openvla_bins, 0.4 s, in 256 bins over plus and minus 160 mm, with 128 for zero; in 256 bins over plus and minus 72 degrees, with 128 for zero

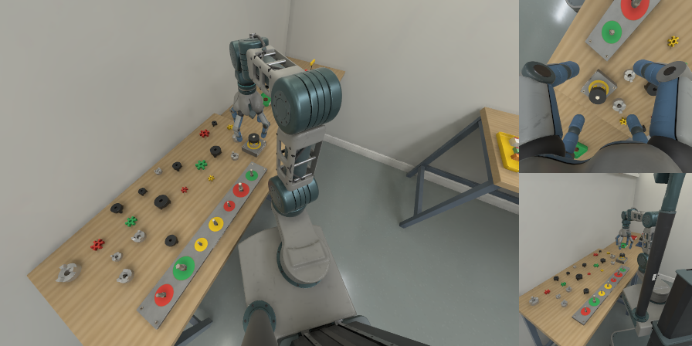R -38 -181 695, 1 56 83, -83 -46 32, 111, tips 0 -64 158, 67 0 158, 0 67 158, -67 0 158. Base. Head -12 56. Camera 688, 0 -56 -83

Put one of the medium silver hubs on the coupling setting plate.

73 156 191 128 156 170 122 128 140 128 117 128 128 128 117 128 139 128 128 128 128 128 128 128
